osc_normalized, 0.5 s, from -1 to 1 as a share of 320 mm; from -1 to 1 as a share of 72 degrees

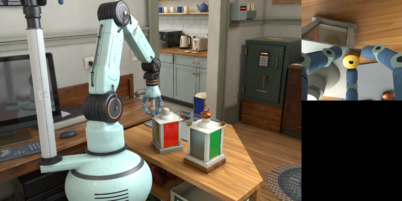R 275 -259 184, 0 0 -100, 99 -15 0, 33, tips 0 -25 146, 21 12 146, -21 13 146. Base. Camera -1111 24 693, 94 -19 -30, -20 -98 -3

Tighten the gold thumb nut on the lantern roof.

[-0.001, 0.001, 0.002, 0.002, 0.006, 0.776, 0.52, 0.000, 0.000, 0.000, 0.000, 0.000, 0.000, 0.000, 0.000, 0.000, 0.000, 0.000, 0.000]
